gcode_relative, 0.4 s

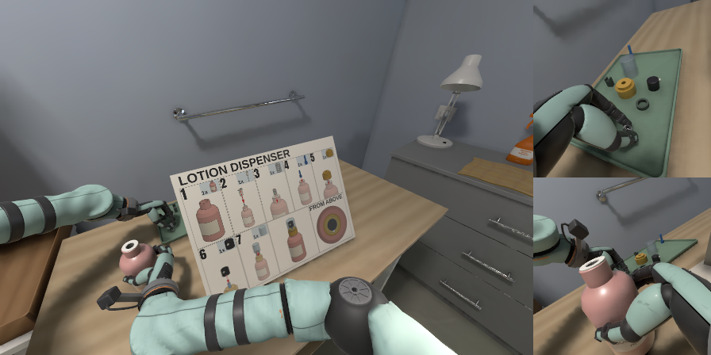R 461 347 63, 18 91 -36, 98 -19 1, 60, tips 13 4 104, 18 76 105, 3 76 105. L 618 379 27, -3 -43 -90, -100 7 0, 2, tips 13 -28 105, 14 -48 106, 6 -37 58. Base. Camera 236 15 462, 83 12 -54, 13 -99 -3

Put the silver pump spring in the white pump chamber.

T1 G91 G1 X0.0 Y0.0 Z0.0 A0.0 B0.0 C0.0 S44.8
T2 G91 G1 X-2.4 Y1.0 Z42.5 A0.0 B0.0 C0.3 S0.0
T2 M100 (middle) 0.0 -0.1 -1.0
